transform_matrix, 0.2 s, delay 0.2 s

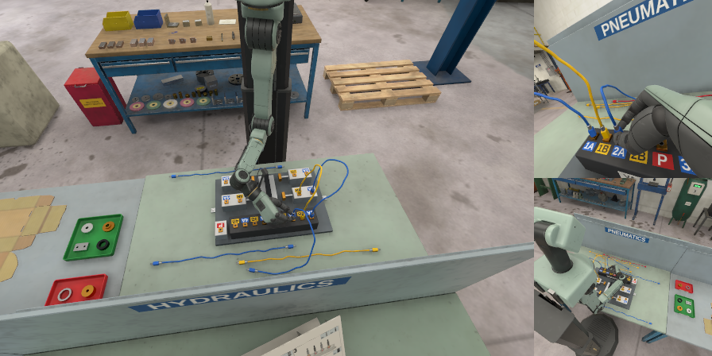R 544 133 113, -8 80 -59, 98 18 10, 1, tips 20 42 148, 22 69 149, 8 55 75, -14 52 67. Base. Camera 1073 67 1033, -62 -4 -79, -5 100 -1
matrix: -0.184 0.979 -0.083 0.544 0.572 0.175 0.801 0.133 0.799 0.099 -0.593 0.113; gripper: 0.001; thumb: 0.020 0.042 0.148; index: 0.022 0.069 0.149; middle: 0.008 0.055 0.075; ring: -0.014 0.052 0.067
base: 0.000 0.000 0.000

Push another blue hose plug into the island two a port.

matrix: -0.184 0.979 -0.084 0.546 0.572 0.176 0.801 0.133 0.799 0.099 -0.593 0.108; gripper: 0.000; thumb: 0.021 0.057 0.143; index: 0.024 0.054 0.143; middle: 0.008 0.055 0.074; ring: -0.014 0.052 0.066
